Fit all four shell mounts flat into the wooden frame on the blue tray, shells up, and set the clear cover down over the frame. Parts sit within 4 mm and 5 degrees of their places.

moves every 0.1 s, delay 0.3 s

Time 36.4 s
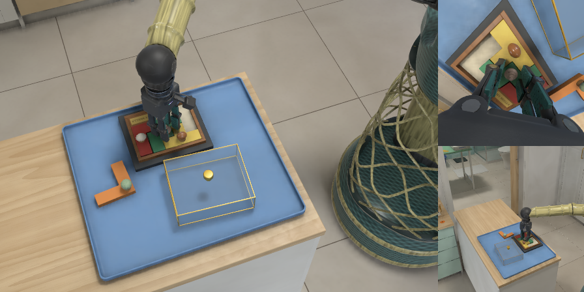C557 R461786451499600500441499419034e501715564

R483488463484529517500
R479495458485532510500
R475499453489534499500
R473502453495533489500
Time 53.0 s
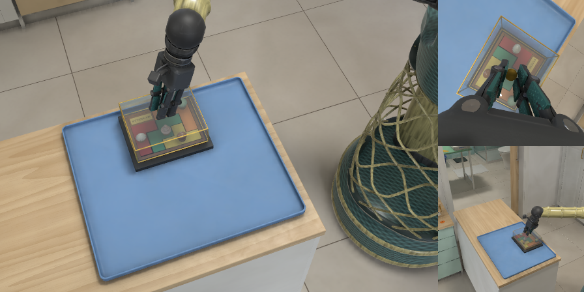C557 R461777456471594480443500582021e508726584

R501501500
hold
hold
R501500500500501500525
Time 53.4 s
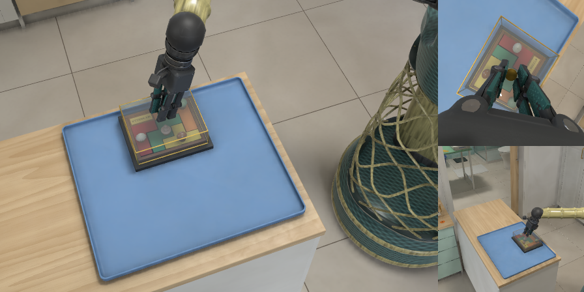C557 R461779456471594480443500582021e508726584

hold
hold
hold
hold
hold
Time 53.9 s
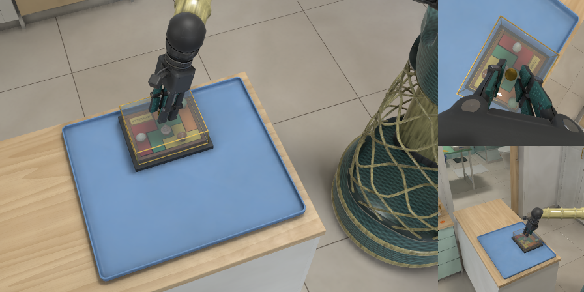C557 R461779456471594480444500583046e508726584

R501492500
R502480500
R504465501
R508452503501500501500
R515449506502500501540
